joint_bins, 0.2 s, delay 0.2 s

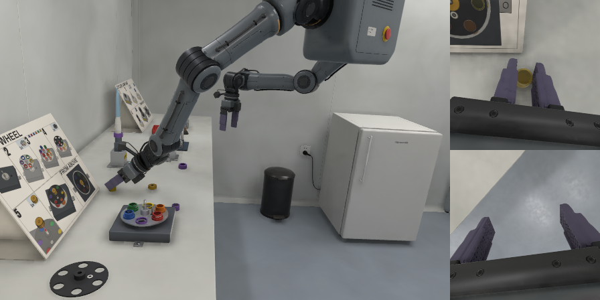R joints 35 -14 -16 54 -73 -91 -105, 515 25 164, 1 2 -100, 32 -95 -2, 94. L joints 23 56 -77 62 14 -34 -72, 470 605 27, 59 50 -63, 64 -77 0, 24. Torso joints 593. Base. Camera -610 1079 513, 70 -65 -29, -66 -75 7

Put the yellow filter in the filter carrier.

128 128 128 128 128 128 128 255 115 148 127 161 138 111 133 0 128 128 128 128
